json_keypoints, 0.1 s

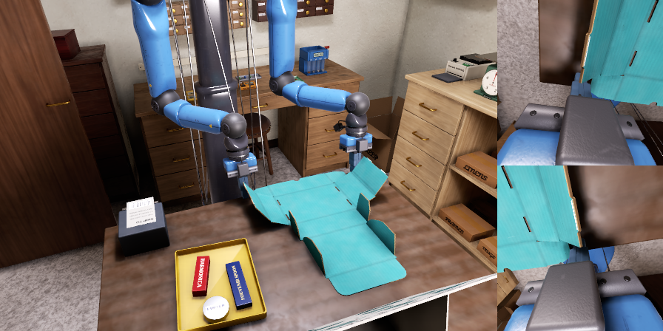R 389 -61 884, 21 2 -98, -6 -100 -4, 0. L 411 330 884, 21 -5 -98, -6 -100 4, 0. Base. Camera 1208 -307 1536, -80 26 -54, 34 94 -5
{"right": {"points": [363.6, -63.3, 1001.6, 389.9, -50.8, 884.7, 388.7, -70.7, 884.0]}, "left": {"points": [385.7, 335.9, 1001.2, 410.0, 319.6, 884.4, 411.2, 339.6, 883.6]}, "base": [0.0, 0.0, 0.000]}

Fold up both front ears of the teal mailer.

{"right": {"points": [362.5, -63.7, 998.8, 388.6, -51.0, 882.0, 387.4, -70.9, 881.3]}, "left": {"points": [385.2, 333.7, 999.0, 409.4, 318.4, 882.0, 410.5, 338.4, 881.4]}, "base": [-0.1, 0.0, 0.000]}
